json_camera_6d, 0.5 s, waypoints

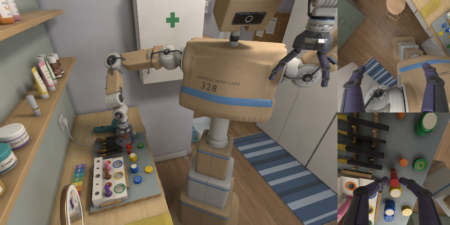R -244 192 1082, 3 83 56, 90 -26 35, 23, tips 0 -19 146, 0 20 146. L 419 -108 595, 1 84 54, -93 -20 32, 126, tips 0 75 146, 0 -74 147. Base. Camera 1620, -1 -84 -54
{"right": {"position": [-0.244, 0.192, 1.082], "rotation": [-0.434, -0.490, 0.756, 0.900, -0.264, 0.347], "gripper": 0.023, "thumb": [0.000, -0.019, 0.146], "index": [0.000, 0.020, 0.146]}, "left": {"position": [0.419, -0.108, 0.595], "rotation": [-0.379, 0.504, -0.776, -0.925, -0.202, 0.321], "gripper": 0.126, "thumb": [0.000, 0.075, 0.146], "index": [0.000, -0.074, 0.147]}, "base": [0.000, 0.000, 0.000]}

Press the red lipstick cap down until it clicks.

{"right": {"position": [-0.243, 0.174, 1.071], "rotation": [-0.434, -0.485, 0.759, 0.901, -0.240, 0.362], "gripper": 0.018, "thumb": [0.000, -0.017, 0.146], "index": [0.000, 0.017, 0.146]}, "left": {"position": [0.419, -0.108, 0.595], "rotation": [-0.379, 0.504, -0.776, -0.925, -0.202, 0.321], "gripper": 0.126, "thumb": [0.000, 0.075, 0.146], "index": [0.000, -0.074, 0.147]}, "base": [0.000, 0.000, 0.000]}
